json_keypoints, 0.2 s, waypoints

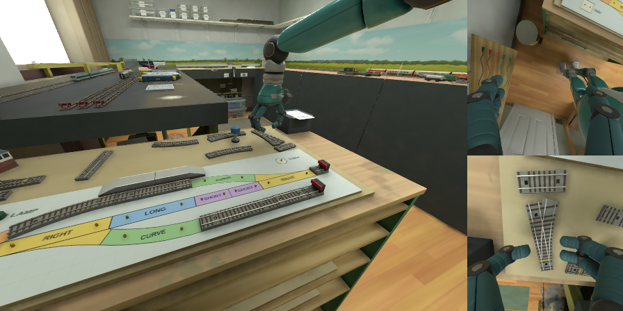R 500 -526 43, 0 1 -100, 22 98 1, 41, tips 0 -30 130, 12 28 131, -12 29 131. L 272 377 342, 0 0 -100, -9 -100 0, 126, tips 0 75 145, 12 -74 147, -12 -74 147. Base. Head -43 30. Camera 174 -62 255, 64 -59 -49, -68 -73 0
{"right": {"points": [499.6, -527.9, 163.2, 493.0, -556.2, 42.8, 506.2, -496.6, 43.6], "thumb": [0.0, -29.6, 129.6], "index": [11.5, 28.5, 131.0], "middle": [-11.5, 28.5, 131.0]}, "left": {"points": [272.1, 377.4, 462.3, 265.5, 304.2, 342.6, 278.7, 449.7, 342.0], "thumb": [0.0, 75.1, 145.4], "index": [11.5, -74.1, 146.5], "middle": [-11.5, -74.1, 146.5]}, "base": [0.0, 0.0, 0.000], "head": [-0.752, 0.516]}

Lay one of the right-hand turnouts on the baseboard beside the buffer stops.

{"right": {"points": [498.3, -527.1, 146.4, 491.2, -556.5, 26.0, 504.8, -495.0, 26.7], "thumb": [0.0, -30.6, 129.6], "index": [11.5, 29.5, 130.9], "middle": [-11.5, 29.6, 130.9]}, "left": {"points": [272.4, 377.3, 462.0, 265.7, 304.0, 342.3, 279.0, 449.5, 341.7]}, "base": [0.1, 0.1, 0.000], "head": [-0.749, 0.515]}
